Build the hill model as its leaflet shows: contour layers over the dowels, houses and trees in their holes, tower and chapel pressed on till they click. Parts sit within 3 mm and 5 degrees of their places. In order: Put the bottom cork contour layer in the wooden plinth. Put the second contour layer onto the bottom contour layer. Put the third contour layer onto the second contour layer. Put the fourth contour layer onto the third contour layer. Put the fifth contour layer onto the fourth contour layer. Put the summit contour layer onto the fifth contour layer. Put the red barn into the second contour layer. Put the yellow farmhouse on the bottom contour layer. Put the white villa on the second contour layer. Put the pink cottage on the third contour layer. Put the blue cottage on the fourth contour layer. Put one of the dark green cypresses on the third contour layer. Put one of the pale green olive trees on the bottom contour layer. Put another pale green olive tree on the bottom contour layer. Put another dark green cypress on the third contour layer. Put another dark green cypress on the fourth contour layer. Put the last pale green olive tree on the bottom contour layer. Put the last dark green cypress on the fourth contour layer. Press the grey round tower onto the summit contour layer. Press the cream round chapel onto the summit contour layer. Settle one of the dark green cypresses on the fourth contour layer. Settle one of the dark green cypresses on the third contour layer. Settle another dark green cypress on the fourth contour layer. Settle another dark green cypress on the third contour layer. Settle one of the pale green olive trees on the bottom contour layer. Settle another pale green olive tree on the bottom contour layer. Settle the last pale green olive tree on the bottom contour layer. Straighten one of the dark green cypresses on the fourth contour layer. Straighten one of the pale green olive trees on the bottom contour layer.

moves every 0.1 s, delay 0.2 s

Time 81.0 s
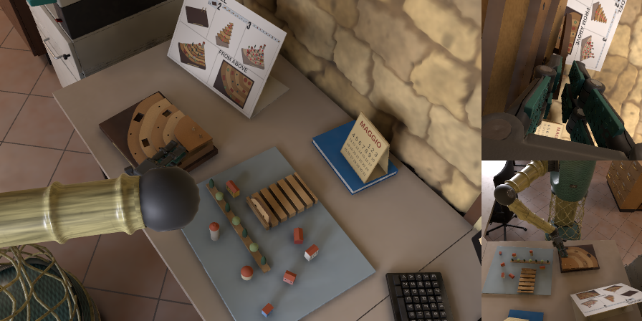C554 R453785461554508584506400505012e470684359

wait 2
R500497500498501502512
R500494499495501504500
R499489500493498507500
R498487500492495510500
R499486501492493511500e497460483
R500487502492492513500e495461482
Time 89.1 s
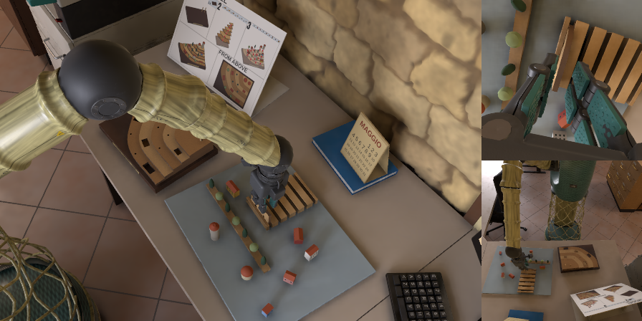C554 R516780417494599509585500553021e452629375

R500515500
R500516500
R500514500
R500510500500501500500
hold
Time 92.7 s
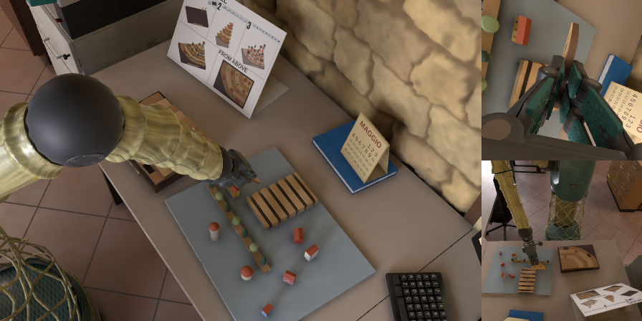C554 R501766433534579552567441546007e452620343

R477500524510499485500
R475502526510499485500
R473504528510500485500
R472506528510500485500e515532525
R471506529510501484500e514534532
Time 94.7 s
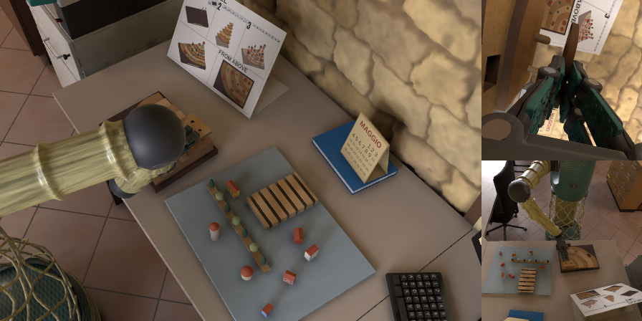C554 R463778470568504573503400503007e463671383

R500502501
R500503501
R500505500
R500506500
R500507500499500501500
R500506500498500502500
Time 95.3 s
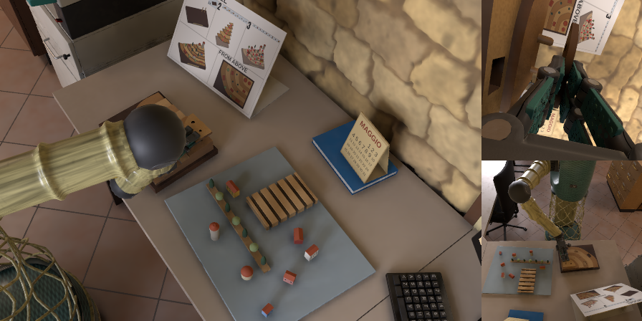C554 R463780470568504573503400503007e463673384

R499506501498500502500
R499506501498500502500
R500506500499500502500
R500504500499500502500
R500503500
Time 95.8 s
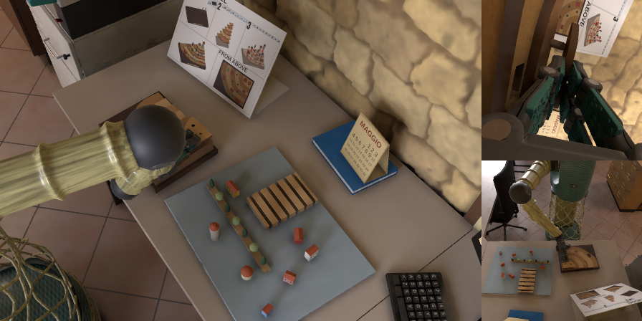C554 R463783470568508573506400506007e463674384

hold
hold
hold
R500500500500500500510
R500499500500500500505
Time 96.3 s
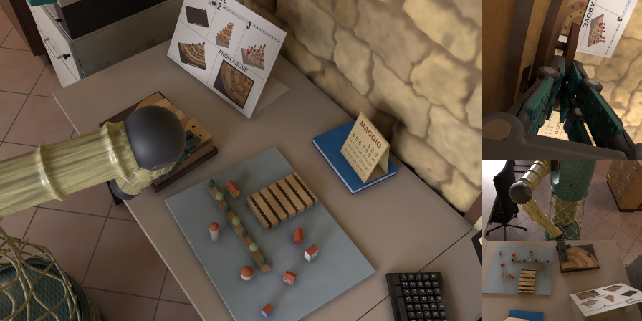C554 R463784470568509573507400506007e463674384

R498499498
R495502495e502503496
R491501492e502502496
R488501490e502503496
R489501492
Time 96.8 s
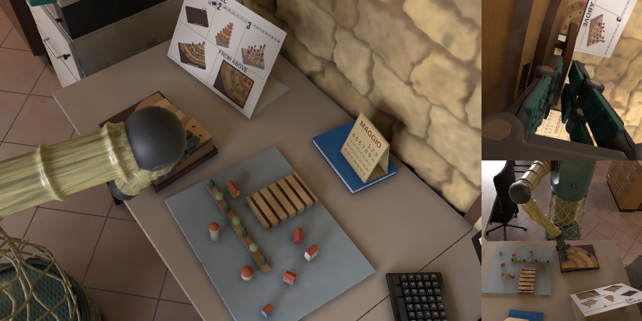C554 R461784469568509573507400506012e463674383

R492501495
R495500497
hold
hold
R500500500
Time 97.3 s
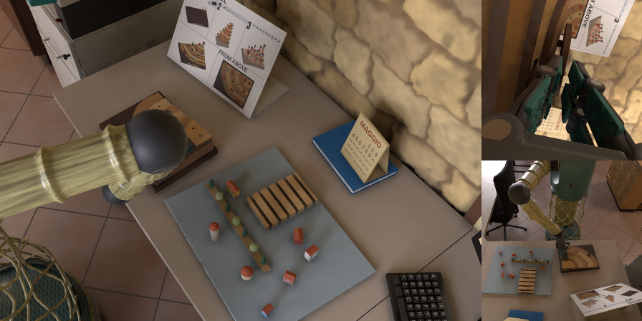C554 R458784466568509573507400506012e464675383

R500499500500500500512
R500497500498500502500
R500495500496500505500
R500493500494497508500
R499488500493494510500
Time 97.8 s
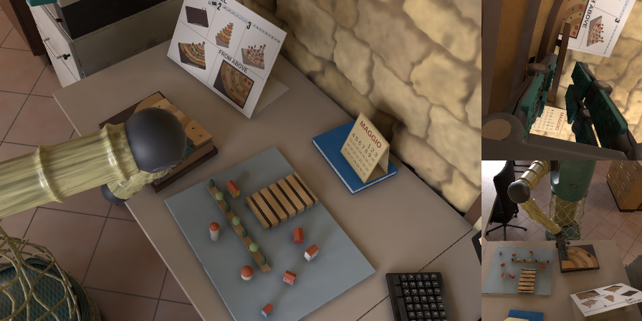C554 R458783466568514572510401509024e463671382

R499487500493492512500e498461478
R499489501493491513500e497463476
R500491502493490513500e496465477
R501493503493490514500e496468477
R502494504494491515500
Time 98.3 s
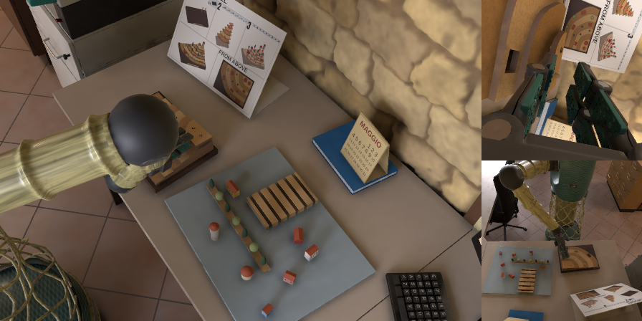C554 R457777466548539579530408526024e462652371

R503496504494491515500
R504498505493492516500
R504499506492494516500
R504499506491496515500
R505498507490498515500
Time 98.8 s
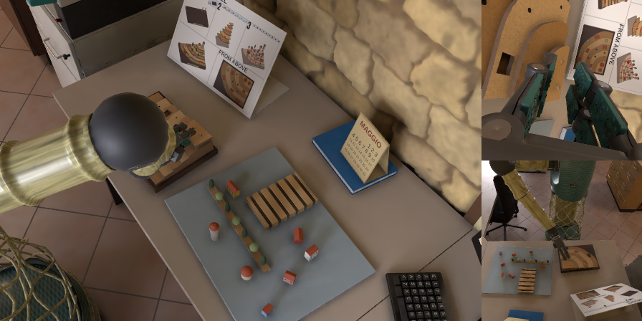C554 R459775469524559577550425543024e461641361

R505499507488501514500
R505498507487503512500
R504498507485504509500
R504498506484505507500
R504498507484506505500
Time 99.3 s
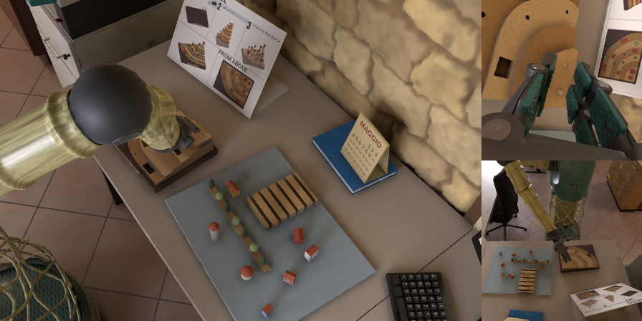C554 R461775472511578562565448555024e453629371

R505499506483507503500
R505499505482506503500
R504498506482505502500
R504499506482505502500
R505499505483505502500e453501557
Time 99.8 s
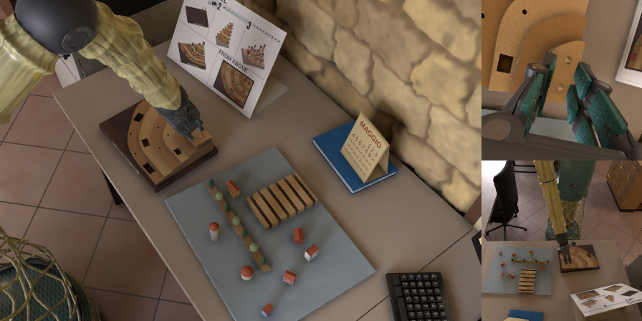C554 R464774475510595530575473560024e429616403

R505500506483504503500
R504501506485502505500
R503503505489501506500
R503505503492501505500
R502505501495501504500
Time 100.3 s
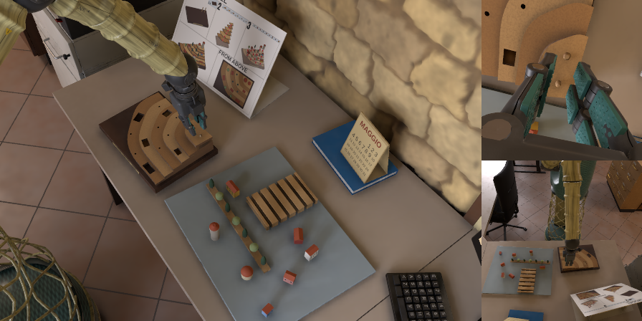C554 R466775478503600505580494560024e413620425

R501505501e507507500
hold
hold
hold
hold
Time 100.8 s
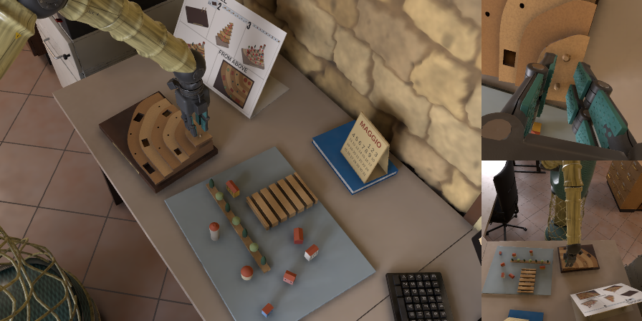C554 R467777478500600500580500560024e415623426

R499502500
R500504500
R500506500
R500507500
R500508500
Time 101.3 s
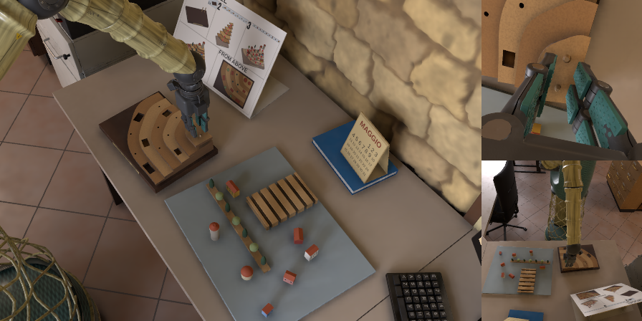C554 R467778478500600500580500560024e415625427

R500508500
R499508500
R499507500
R500506500
R500504500
